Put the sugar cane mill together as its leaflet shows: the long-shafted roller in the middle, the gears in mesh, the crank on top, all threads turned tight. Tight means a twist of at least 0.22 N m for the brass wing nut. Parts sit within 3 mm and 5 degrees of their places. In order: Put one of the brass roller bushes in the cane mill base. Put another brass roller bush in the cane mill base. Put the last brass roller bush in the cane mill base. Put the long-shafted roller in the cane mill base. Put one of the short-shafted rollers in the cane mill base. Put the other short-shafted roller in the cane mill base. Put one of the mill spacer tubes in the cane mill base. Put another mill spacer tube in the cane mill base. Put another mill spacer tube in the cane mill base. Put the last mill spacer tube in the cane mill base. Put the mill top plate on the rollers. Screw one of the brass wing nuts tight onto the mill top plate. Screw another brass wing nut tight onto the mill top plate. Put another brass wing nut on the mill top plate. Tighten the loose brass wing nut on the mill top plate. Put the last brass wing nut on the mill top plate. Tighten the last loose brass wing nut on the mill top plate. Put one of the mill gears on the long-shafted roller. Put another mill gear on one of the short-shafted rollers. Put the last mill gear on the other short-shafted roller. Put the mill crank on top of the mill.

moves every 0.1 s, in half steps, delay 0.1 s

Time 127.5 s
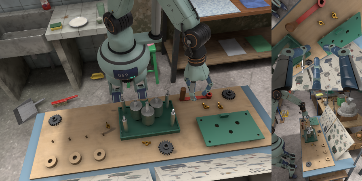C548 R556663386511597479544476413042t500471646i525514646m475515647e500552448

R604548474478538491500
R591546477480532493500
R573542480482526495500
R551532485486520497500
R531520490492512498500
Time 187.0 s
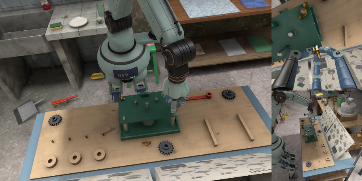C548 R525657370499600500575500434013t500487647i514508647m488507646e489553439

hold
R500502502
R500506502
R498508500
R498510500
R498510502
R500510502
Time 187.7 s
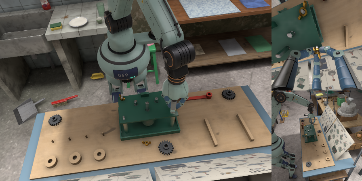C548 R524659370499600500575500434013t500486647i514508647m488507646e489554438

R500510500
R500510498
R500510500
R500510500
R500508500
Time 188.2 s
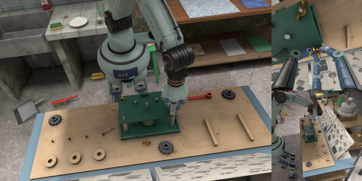C548 R524662370499600500575500434013t500486647i514508647m488507646e490555437

R500508500
R500508500
hold
hold
R500500500
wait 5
R502500500t500504498i494496497m505497497
R504500500t500499500i499500500m501500500
R504500498t500498500i502501500m498501500
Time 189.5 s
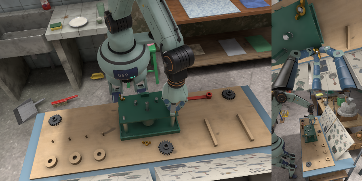C548 R524662370499600500575500434013t500486647i514508647m488507647e490555437

R506498498t500496500i504502500m497503500
R506496498t500490500i509505500m491506500
R506496496t500483499i511507500m485510500
R506496498t500484498i509505500m485510499
R504494498t500492499i505503500m491506500
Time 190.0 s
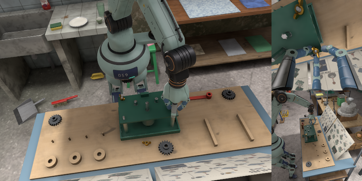C548 R526662370499600500575500434038t500472647i523513647m477513647e490555437

R504492498t500500501m499501500
R506494498500500498500t500503501
R520496505
R536498508
R540500496t500502499m501499500
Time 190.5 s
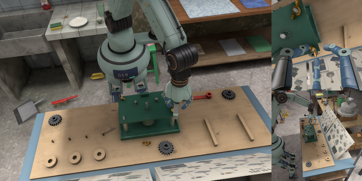C548 R529660370500600500575500434046t500468647i526515647m473516646e492556437

R537500478t500503499
R518502463
R498502456t500505499
R476500465500500500500t500505499
R459500480t500505499
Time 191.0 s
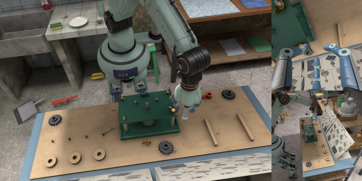C548 R534660363500600500575500433045t500469647i526515647m474515646e494561432

R456502504
R461502524
R478502539t500496501
R498502544t500494502
R522502537t500492502
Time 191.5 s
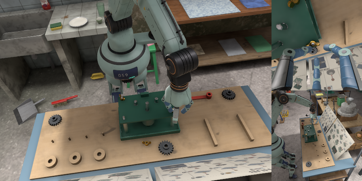C548 R526660366500600500575500433040t500476645i526515647m474515646e490556436

R539500524t500493502
R544500500t500496501
R539502478
R518502463
R498500456t500504499
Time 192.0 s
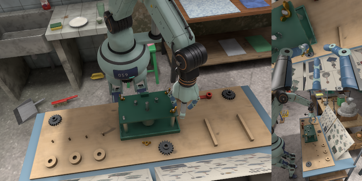C548 R535661367500600500575500434047t500465648i526515647m474515646e495560434

R476502465t500505499
R459502478t500506499
R454500499t500505499
R459502522
R478502539t500498501
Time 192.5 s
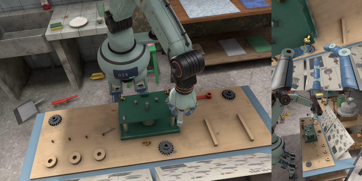C548 R528661362500600500574500433041t500475645i526515647m474515646e491559433

R497502546t500495501
R522502537t500493502
R539502524t500493502
R542500498
R537500478
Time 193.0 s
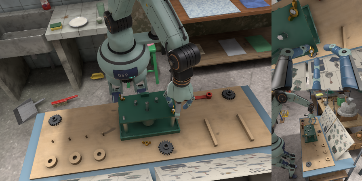C548 R531661370500600500575500434046t500467647i526515647m474515646e493557436

R518502463t500502499
R498502456t500504499
R476502465t500505498
R459502478t500505499
R454500499t500504499
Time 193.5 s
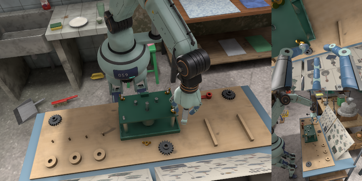C548 R532661362500600501574500433045t500468647i526515647m474515646e494561431

R459502520t500501500
R478502539
R496502544t500496501
R502500530t500494502
Rt500494502
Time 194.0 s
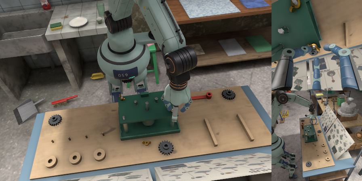C548 R526661368500600500575500434042t500473646i526515647m474515646e490556436

R500500504t500496501
hold
R504500502
R520500507t500501500
R536500508t500502500
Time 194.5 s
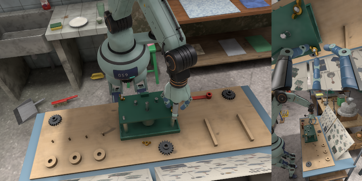C548 R527661370500600500575500434046t500468647i526515647m474515646e491556437

R542500494
R537502476t500504499
R518502463
R498500458t500505498
R476500465t500505498
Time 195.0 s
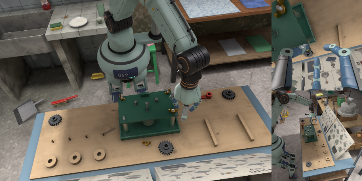C548 R535661365500600500575500434046t500467647i526515647m474515646e495561432

R461502478t500505499
R454500501
R459500522
R478502539t500496501
R496504544t500502502i495497500m505497500
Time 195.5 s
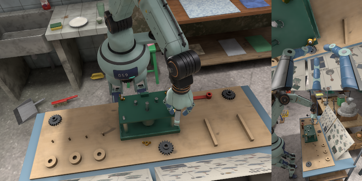C548 R526661364500600500575500433039t500477645i526515647m474515646e491557434

R500504532t500507502i489494500m510494500
R499506518i489494500m510494500
R497506510t500504501i495497500m504498500
R498508506t500498500i496497500m502499500
R498508506t500503499i497498498m505498498
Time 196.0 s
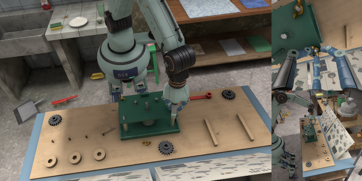C548 R525662370500600500575500434023t500483647i516510647m481510647e490555437

R498506508t500506497i492495496m509495496
R496502506t500510496i490494494m512494494
R498500506500506500500
R500500504500530500500t500505498i494497497m506498497
R500500502502556500500t500503499i496498499m505499499
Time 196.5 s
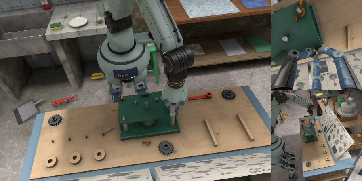C548 R524663371500600500572500430012t500487645i511507644m486507645e490555437

R500500502502570500500t500504498i495497498m505498498
R500500502500572500500t500505498i494496497m506497498
R500500502500570500500t500502499i497499499m503498499
R500500502500570500500
R500502500500572500500
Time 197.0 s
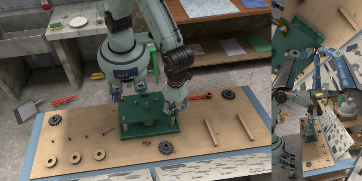C548 R524663371500600500515500401012t500486645i513506645m488507645e490555437

R502502500500572498500t500501499i497500499m500499500
R502502500500570498500
R500502500502572500500t500502499i495500499
R502502498502572500500t500503499i493500498m501499499
R502502496500572500500
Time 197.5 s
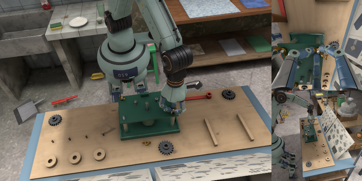C548 R524663372500600500451500413014t500486646i517505646m489506644e489555437

R502502496500572500500
R502502496500570500500
R502502494500554500500
R502502492500536500500
R500502498500494500500
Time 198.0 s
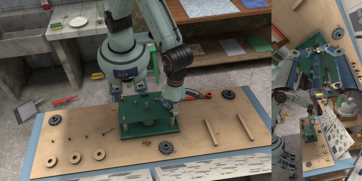C548 R524663372500600500411500454015t500486646i520503646m490506644e489554438

hold
R500502496
hold
hold
R500500498500494500500i491499497
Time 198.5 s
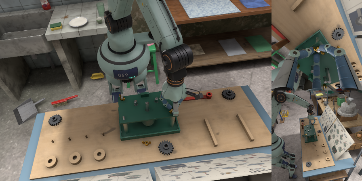C548 R524663372500600500414500449014t500486646i519505646m490506644e489554438

R500500498500486500500t500500499i493500498m498501501
R500500498502484500500t500496500i497502500m495503502
R500498498502486500500t500493501i500504501m493505503
Rt500493501i501504501m494504502
R500494500500496500500t500494502i500505501
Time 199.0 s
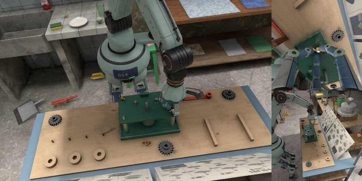C548 R524662372500600500420500440021t500482646i519506646m485509646e489554438

R500480500t500496501i500505501
R500466500t500499500i499503500
R500468500t500501500i500501500
R498476498
R487480489t500501500i500499500
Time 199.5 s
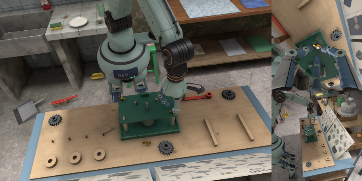C548 R524656372500600500421500439026t500478647i518511647m482510646e488552440

R471482478500498500500
R446496459500494500500
R425514444500492500500t500494500i505503500m495503501
R414530433500492500500t500489500i510505500m490506500
R412542431500492502500i509505500
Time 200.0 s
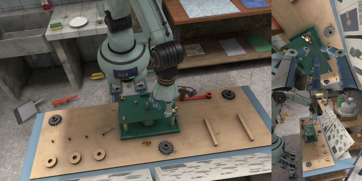C548 R511656362500600500424501435030t500476647i520512647m480511647e483555434

R421564439500492502500
R437584452498492500500
R460594470
R481588485498498502500
R492572496
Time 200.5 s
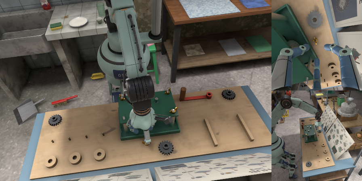C548 R494676349500600501428501431048t500468647i528516647m472516646e480568421

R498548498
R500522500
hold
hold
hold
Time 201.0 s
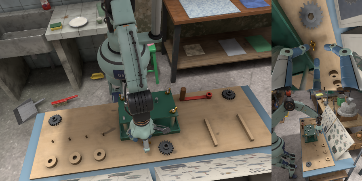C548 R493684349500600500428500431048t500468647i528516647m472516646e480571418

hold
R500514500
R500526500
R498528498
R498526498
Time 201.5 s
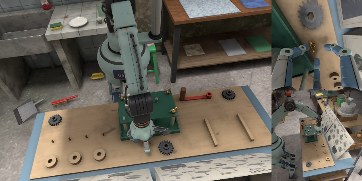C548 R493689349500600500428500431048t500468647i528516647m472516646e480573417

R496520496
R494510494
R493504490
R493502488
R491500487
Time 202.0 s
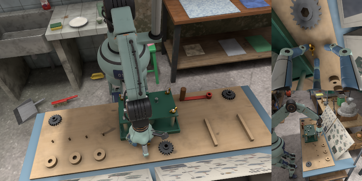C548 R492692347500600500428500431048t500468647i528516647m472516646e480576415

R491500487
R491500487
R491500487
R491500487
R491500487
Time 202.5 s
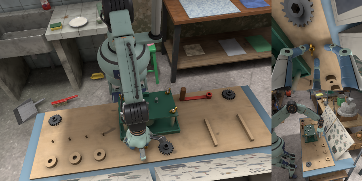C548 R489692343500600500428500431048t500468647i528516647m472516646e478578413

R491500489
R493500490
R496500494
R498498498
R500484500
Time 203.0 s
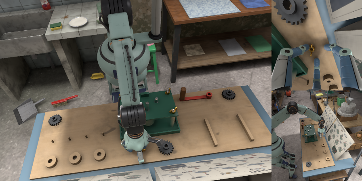C548 R488691341500600500428500431048t500468647i528516647m472516646e478579412

R500468500
R500468500
R500474502502502500500
R506480504500512500500
R512482509500524500500t500506500i495497500m504498500
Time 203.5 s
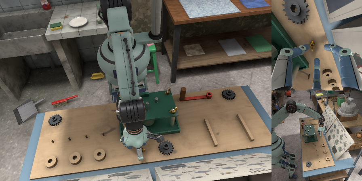C548 R488684342500600500425500434048t500468647i528516647m472516646e477575415

R511488511500528500500
R512494509500528500500m504498500
R510504507500526500500t500503500i497498500m504497500
R510512507500522500500t500504499i496498498m503498499
R506510504500512498500t500501500i499500500m502499500
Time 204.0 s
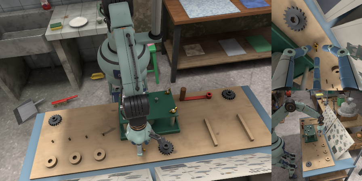C548 R491684344500600500411500454035t500475647i522512647m478513646e479573416

hold
Rm500500501
hold
hold
R498510500500526500500
R496522500502550500500
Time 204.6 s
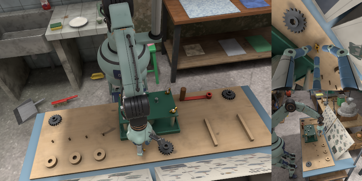C548 R491684344500600500410500457034t500475647i522513647m478513647e479574416

R496528500502546500500
R498528500500532502500
R500528502500518502500
R500524500t500505500i495497500m505497500
R500516500
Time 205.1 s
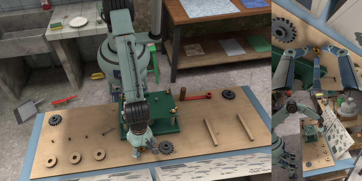C548 R491692344499600501401500488034t500475647i522513647m478513647e479578413

Rt500505500m505497500
Rt500505500i495497500m505497500
R500504500t500505500i495497500m505497500
Rt500505500m505497500
Rt500505500i495497500m505497500
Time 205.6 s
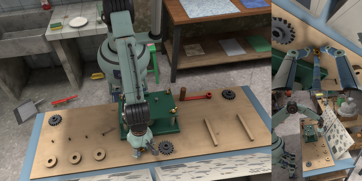C548 R491692344499600501401500487018t500483647i515509647m485509647e479578413

Ri499500500m505497500
Rt500500499m506497499
Rt500504498i495497497m505498497
Rt500507497i490494495m508495495
Rt500510495i486492492m511494493
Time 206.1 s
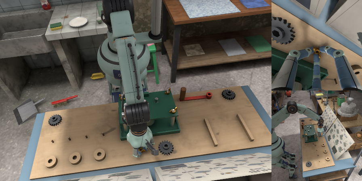C548 R490692344499600501401499487015t500485647i515508647m488507647e479578413

Rt500509496i487492493
Ri488493494
hold
hold
R500490500
R500478502500498500500
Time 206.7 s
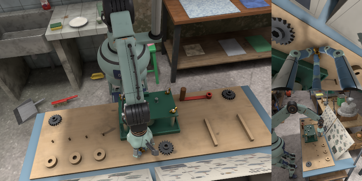C548 R491692344499600501401500488013t500487646i514508646m488507646e479578413

R498470502500494500500
R496464506500486500500
R489444513500466500500
R483424523500444500500
R478412531500426500500
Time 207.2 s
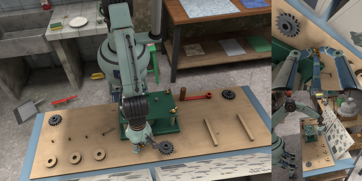C548 R489681346499600500405500469013t500487646i514508647m488507646e477569420

R474408533500416500500
R474412535502414500500
R474420533502416502500
R474438533502416502500
R474456535502414502500
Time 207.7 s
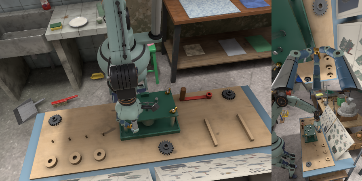C548 R482658355499600499454499411013t500487646i514508647m488507646e473554434

R476478533502414500500
R476498531502420500500
R478512527500432500500
R485516521500446500500
R491512512500470502500
